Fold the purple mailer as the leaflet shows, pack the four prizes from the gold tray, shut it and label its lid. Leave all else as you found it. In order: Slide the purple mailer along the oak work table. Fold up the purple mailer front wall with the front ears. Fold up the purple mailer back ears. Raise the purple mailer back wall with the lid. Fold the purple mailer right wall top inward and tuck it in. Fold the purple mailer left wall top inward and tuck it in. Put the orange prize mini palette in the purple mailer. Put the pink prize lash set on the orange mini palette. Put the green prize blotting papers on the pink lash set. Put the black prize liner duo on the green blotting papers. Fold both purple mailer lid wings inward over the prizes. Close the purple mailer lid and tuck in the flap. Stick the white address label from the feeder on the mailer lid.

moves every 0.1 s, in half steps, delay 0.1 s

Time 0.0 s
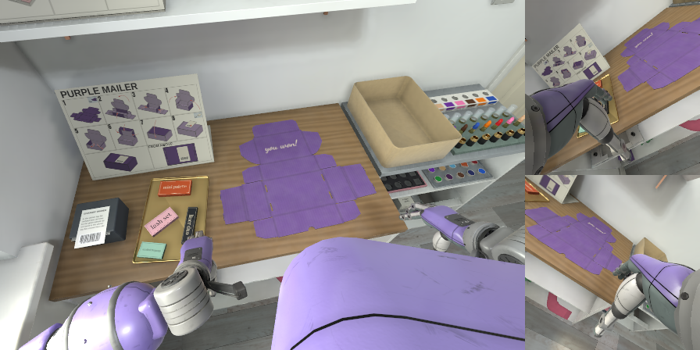C555 R590643307500600500478500598096t515488623i521606624m504606625r487607622e631614220 L469653294500600500522500402096t515512623i521394624m504394625r488393622e407620239

hold
B501499500
B502495500
B503489500
B505484500
B507479501
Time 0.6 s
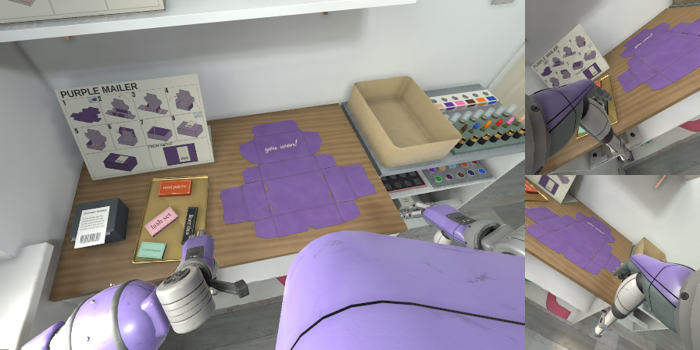C555 R593643308500600500478500598096t515488623i521606624m504606625r487607622e635614222 L472653296500600500522500402096t515512623i521394624m504394625r488393622e410620241

B509475501
B511472500
B512469500
B512466501
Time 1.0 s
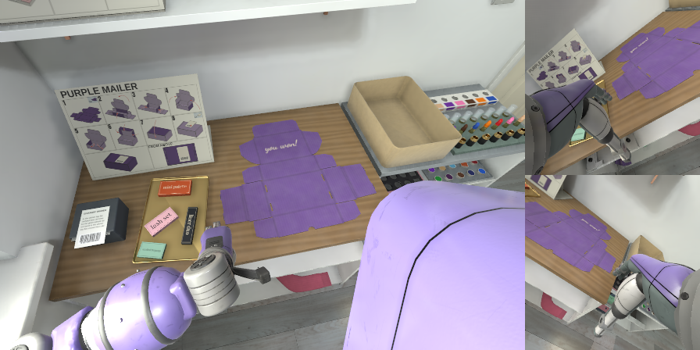C555 R603643315500600500478500598096t515488623i521606624m504606625r487607622e646614229 L482653302500600500522500402096t515512623i521394624m504394625r488393622e421620248

B512464501
B513463501
B513463500
B513464500
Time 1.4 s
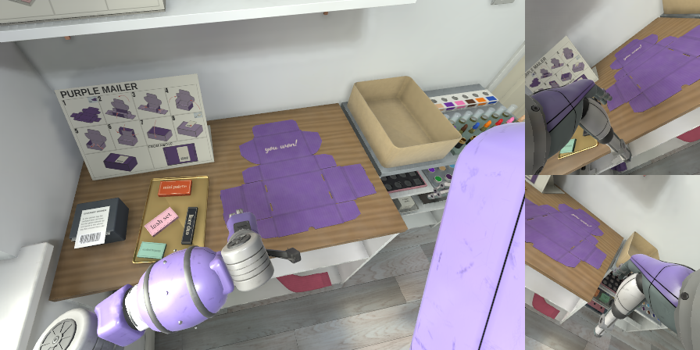C555 R617643324500600500478500598096t515488623i521606624m504606625r487607622e660614238 L496652311500600500522500402096t515512623i521394624m504394625r488393622e435620256

B513465501
B511468501
B510471500
B509474500
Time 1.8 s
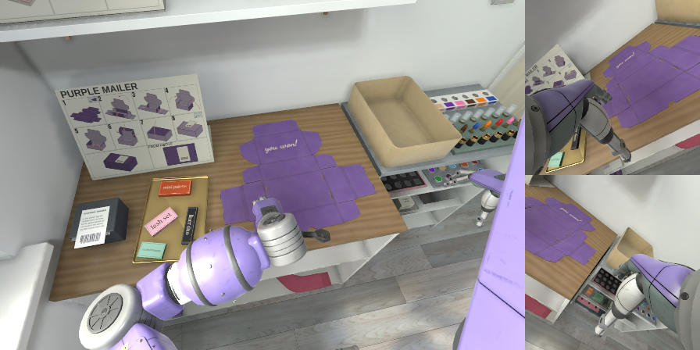C555 R630644333500600500478500597096t515488623i521606624m504606625r487607622e673614246 L509653319500600500522500403096t515512623i521394624m504394625r488393622e448620264

B508478501
B506482501
B505488500
B503493500
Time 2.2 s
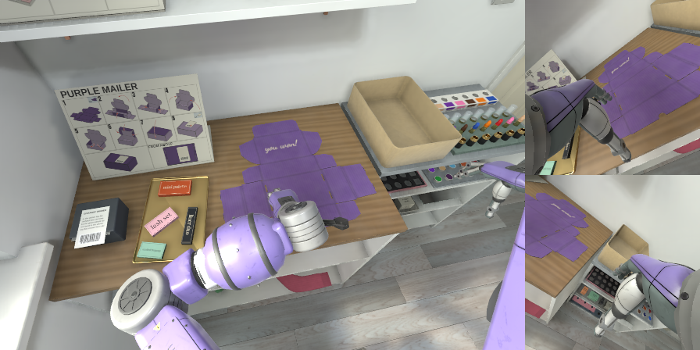C555 R638644338500600500478500597096t515488623i521606624m504606625r487607622e680614251 L517653324500600500522500403096t515512623i521394624m504394625r488393622e455620269

hold
hold
hold
hold
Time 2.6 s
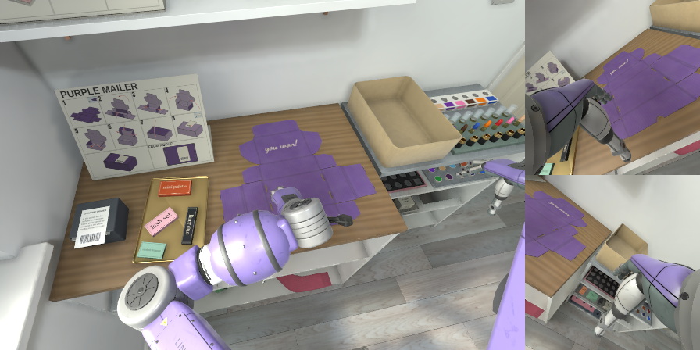C555 R639643338500600500478500597096t515488623i521606624m504606625r487607622e680614252 L518653325500600500522500403096t515512623i521394624m504394625r488393622e456620269

hold
hold
R500498500 L500498500
Re500510504 Le500508507
R500498500e501518506 L500498500e500514512
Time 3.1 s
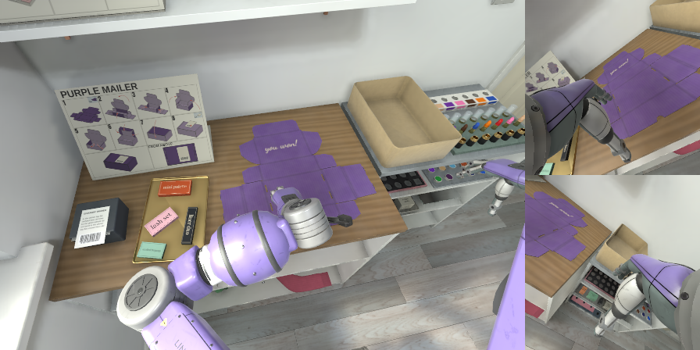C555 R639643338500600500478500597096t515488623i521606624m504606625r487607622e680615252 L518652325500600500523500403096t515512623i521394624m504394625r488393622e456620270

Re501522509 L500498500e501518513
Re501522509 Le502518515
Re502524511 Le501522518
Re501528513 Le502524520
